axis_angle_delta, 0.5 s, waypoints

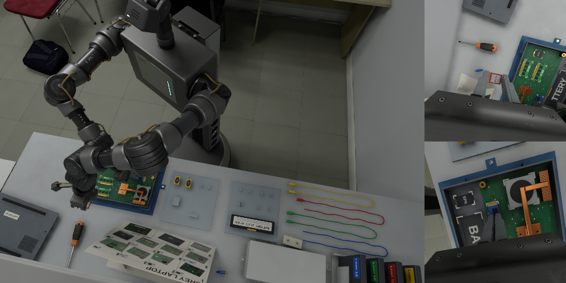R 443 111 31, -16 29 -94, 86 50 1, 3. L 655 119 195, 34 -8 -94, -80 -55 -25, 28. Base. Camera 516 640 1239, -33 -29 -90, -66 75 0

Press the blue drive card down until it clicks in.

right position: 0.0 -0.1 0.3; rotation: -0.84 0.16 -0.52 0.5; gripper: 0.6
left position: 0.3 0.1 -0.2; rotation: -0.41 0.91 -0.01 0.2; gripper: 0.0
base: 0.0 0.0 0.0
